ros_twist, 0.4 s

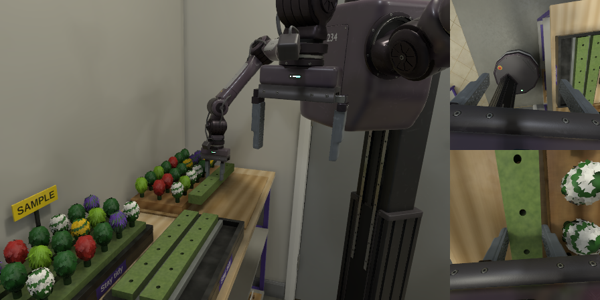R 272 -501 80, 5 6 -100, 82 -57 0, 49. L 332 257 417, 0 0 -100, 72 -70 0, 110. Base. Camera 566 690 546, -26 -93 -28, -96 26 2

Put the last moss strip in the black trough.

right_twist: {linear: {x: 0.044, y: 0.175, z: 0.098}, angular: {x: 0.00, y: 0.00, z: 0.02}}
right_gripper: {position: 0.041}
left_twist: {linear: {x: -0.001, y: 0.000, z: 0.000}, angular: {x: 0.00, y: 0.00, z: 0.00}}
left_gripper: {position: 0.110}
cmd_vel: {linear: {x: 0.000, y: 0.000}, angular: {z: 0.000}}
